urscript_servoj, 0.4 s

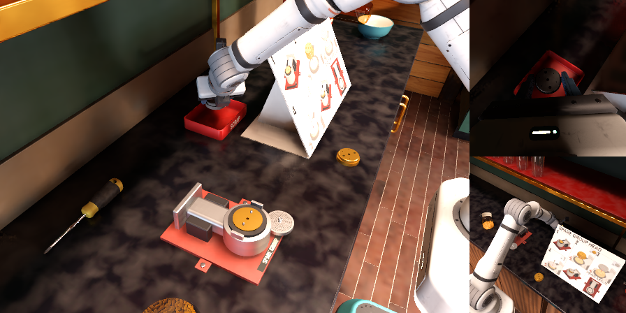R joints -3 41 93 -66 36 -75, 742 -80 997, 44 -51 -74, -76 -65 0, 55. Torso joints 547. Base. Camera 319 640 1506, 34 -68 -65, -88 -47 2
servoj([-0.0591, 0.7235, 1.6193, -1.1503, 0.6289, -1.3116])
rq_move(128)
set_torso([0.547])
set_base([0.000, 0.000, 0.0000])

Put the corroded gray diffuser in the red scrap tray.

servoj([-0.0430, 0.8189, 1.5946, -1.2487, 0.5935, -1.2054])
rq_move(151)
set_base([0.000, 0.000, -0.0001])
